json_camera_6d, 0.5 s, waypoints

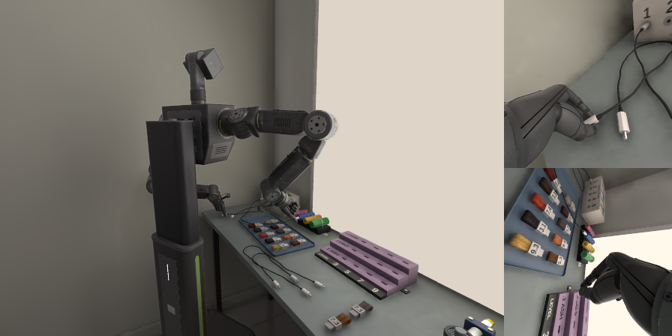R 178 213 1047, 57 82 4, 21 -20 96, 0, tips 12 33 104, 15 43 105, 6 37 58, -8 34 51, -18 34 46. L -161 274 1515, 29 93 22, 11 20 -97, 5, tips 13 -25 104, 13 -49 105, 5 -37 62, -8 -34 55, -18 -33 50. Base. Camera 574, -2 -98 -19
{"right": {"position": [0.178, 0.213, 1.047], "rotation": [-0.791, 0.540, 0.289, 0.214, -0.197, 0.957], "gripper": 0.000, "thumb": [0.012, 0.033, 0.104], "index": [0.015, 0.043, 0.105], "middle": [0.006, 0.037, 0.058], "ring": [-0.008, 0.034, 0.051], "little": [-0.018, 0.034, 0.046]}, "left": {"position": [-0.161, 0.274, 1.515], "rotation": [0.952, -0.304, 0.043, 0.108, 0.199, -0.974], "gripper": 0.005, "thumb": [0.013, -0.025, 0.104], "index": [0.013, -0.049, 0.105], "middle": [0.005, -0.037, 0.062], "ring": [-0.008, -0.034, 0.055], "little": [-0.018, -0.033, 0.050]}, "base": [0.000, 0.000, 0.000]}

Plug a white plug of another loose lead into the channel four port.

{"right": {"position": [0.178, 0.212, 1.047], "rotation": [-0.791, 0.540, 0.288, 0.214, -0.197, 0.957], "gripper": 0.000, "thumb": [0.013, 0.037, 0.103], "index": [0.015, 0.039, 0.104], "middle": [0.005, 0.037, 0.058], "ring": [-0.008, 0.035, 0.052], "little": [-0.017, 0.034, 0.046]}, "left": {"position": [-0.155, 0.264, 1.536], "rotation": [0.888, 0.208, -0.410, -0.448, 0.185, -0.875], "gripper": 0.000, "thumb": [0.013, -0.031, 0.103], "index": [0.014, -0.044, 0.104], "middle": [0.005, -0.037, 0.058], "ring": [-0.008, -0.035, 0.051], "little": [-0.018, -0.033, 0.047]}, "base": [0.000, 0.000, 0.000]}
